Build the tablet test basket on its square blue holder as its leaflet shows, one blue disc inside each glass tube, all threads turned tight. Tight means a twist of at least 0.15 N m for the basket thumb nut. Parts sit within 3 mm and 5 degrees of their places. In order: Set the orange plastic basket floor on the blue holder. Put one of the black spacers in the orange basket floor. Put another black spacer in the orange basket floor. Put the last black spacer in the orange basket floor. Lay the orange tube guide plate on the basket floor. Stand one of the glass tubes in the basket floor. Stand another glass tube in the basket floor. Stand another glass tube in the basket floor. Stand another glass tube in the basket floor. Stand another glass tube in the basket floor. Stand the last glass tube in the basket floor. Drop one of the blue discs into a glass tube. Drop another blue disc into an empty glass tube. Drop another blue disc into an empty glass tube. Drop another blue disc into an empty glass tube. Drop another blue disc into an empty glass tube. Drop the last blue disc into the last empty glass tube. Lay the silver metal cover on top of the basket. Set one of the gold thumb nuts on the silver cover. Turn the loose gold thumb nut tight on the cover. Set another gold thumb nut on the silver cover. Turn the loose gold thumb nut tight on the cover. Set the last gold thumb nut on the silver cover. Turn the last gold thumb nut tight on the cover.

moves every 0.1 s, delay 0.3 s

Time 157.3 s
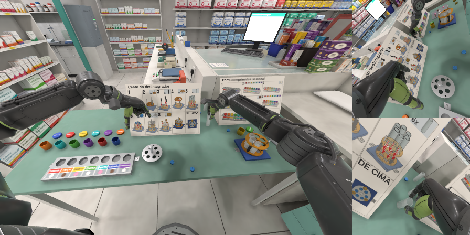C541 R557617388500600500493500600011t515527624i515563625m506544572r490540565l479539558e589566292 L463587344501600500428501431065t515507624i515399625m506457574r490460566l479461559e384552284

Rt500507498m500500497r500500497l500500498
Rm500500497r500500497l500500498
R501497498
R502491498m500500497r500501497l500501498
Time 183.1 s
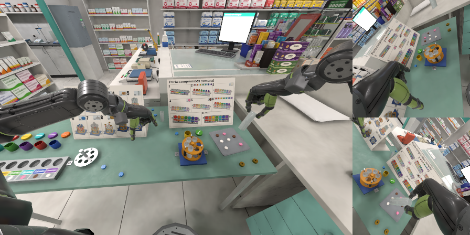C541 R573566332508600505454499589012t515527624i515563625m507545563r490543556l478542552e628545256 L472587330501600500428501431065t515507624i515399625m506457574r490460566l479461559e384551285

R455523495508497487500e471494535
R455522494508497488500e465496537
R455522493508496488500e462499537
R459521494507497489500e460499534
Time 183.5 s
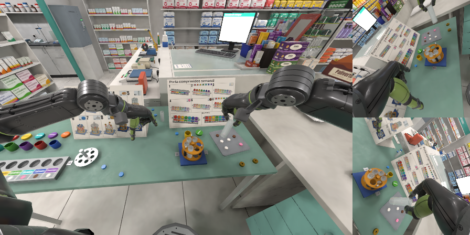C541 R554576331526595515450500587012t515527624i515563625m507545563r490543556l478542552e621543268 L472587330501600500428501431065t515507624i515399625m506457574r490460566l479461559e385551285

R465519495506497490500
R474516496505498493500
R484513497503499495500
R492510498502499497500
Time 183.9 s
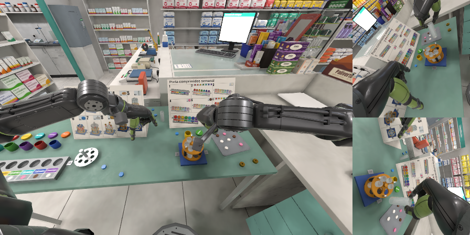C541 R536585329541587527446500584012t515527624i515563625m507545563r490543556l478542552e605542283 L472587330501600500428501431065t515507624i515399625m506457574r490460566l479461559e385551285

R498507498
R500504498
R501502499
hold
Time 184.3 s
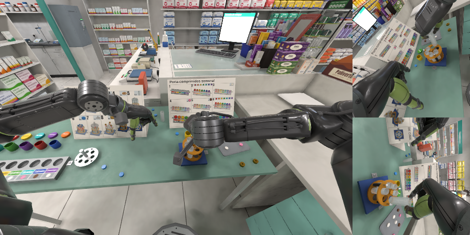C541 R528591329548581532444500583012t515527624i515563625m507545563r490543556l478542552e595544290 L473587330501600500428501431065t515507624i515399625m506457574r490460566l479461559e385551285

hold
hold
hold
hold
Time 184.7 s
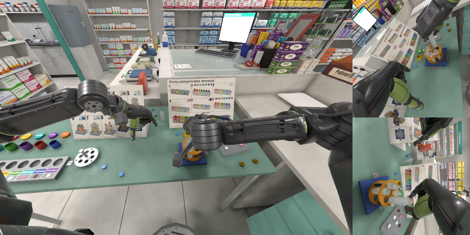C541 R528593329548581533444500583012t515527624i515563625m507545563r490543556l478542552e595545290 L472587330501600500428501431065t515507624i515399625m506457574r490460566l479461559e385551285

R501499498
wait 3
R502499498500500502500
R503500497499500504500
R502504497499500504500
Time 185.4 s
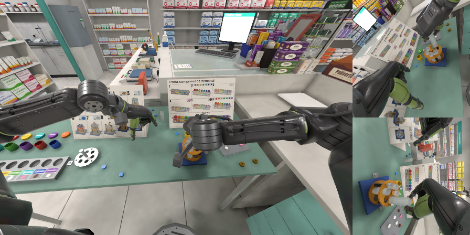C541 R528593329548581533444500583012t515527624i515563625m507545563r490543556l478542552e595545290 L472587330501600500428501431065t515507624i515399625m506457574r490460566l479461559e385551285

R501507498
R501507498
R500505499
R500503499
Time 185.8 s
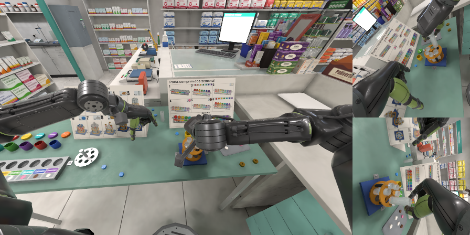C541 R528594328545584532444498583012t515527624i515563625m507545563r490543556l478542552e597546289 L472587330501600500428501431065t515507624i515399625m506457574r490460566l479461559e385551285

hold
hold
hold
hold
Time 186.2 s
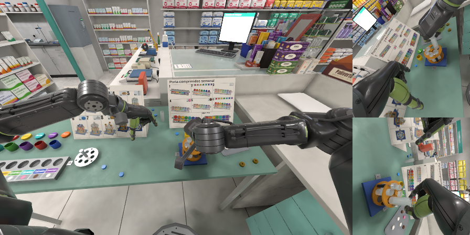C541 R528597328545584532444498583012t515527624i515563625m507545563r490543556l478542552e597548290 L472587330501600500428501431065t515507624i515399625m506457574r490460566l479461559e385551285

R501500499
R501502499
R501504499
R501505498
R501505498
R501505499t500508498m500500501r500500501
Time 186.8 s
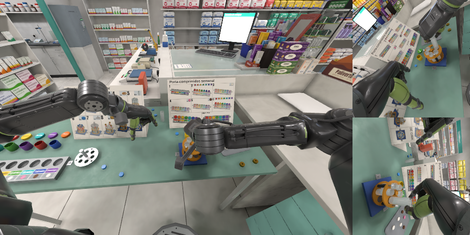C541 R528597328544584532444498583012t515527624i515563625m507545563r490543556l478542552e597548290 L472587330501600500428501431065t515507624i515399625m506457574r490460566l479461559e385551285

R501505499
R501505498
R500504498
R500504499
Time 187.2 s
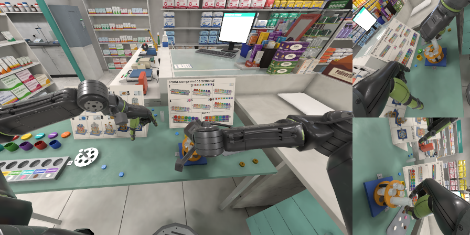C541 R528600328544584532444498583012t515527624i515563625m507545563r490543556l478542552e597550290 L472587330501600500428501431065t515507624i515399625m506457574r490460566l479461559e385551285

R501505499
R501505499
R501505498
R501505498
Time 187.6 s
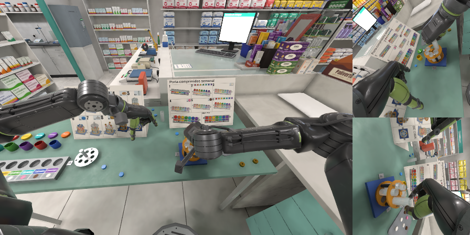C541 R528602328544584532444498583012t514527624i515563625m507545564r490543557l478542552e597552290 L472587330501600500428501431065t515507624i515399625m506457574r490460566l479461559e385551285

R501505499
R501504499
R501504499t501509498i501491497m500500499r499500499l500500499e499501501
R501504499e500499500
